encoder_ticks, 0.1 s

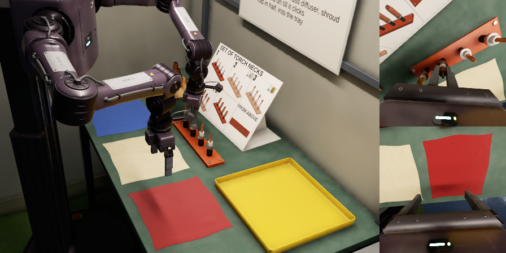R joints 78 60 -92 115 -81 -11 115, 400 -244 161, 0 0 -100, 49 -87 0, 110. L joints 83 28 -109 88 -67 -6 144, 477 123 91, 0 0 -100, -10 -99 0, 16. Torso joints 847. Base. Camera 550 -1287 970, -5 84 -54, 100 8 3
2931,2731,1006,3360,1125,1923,3361,110,2991,2370,808,3054,1281,1982,3689,16,847,0,0,2048

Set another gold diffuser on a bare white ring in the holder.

2931,2731,1006,3360,1125,1922,3361,110,2991,2369,808,3051,1280,1984,3688,27,847,0,0,2048
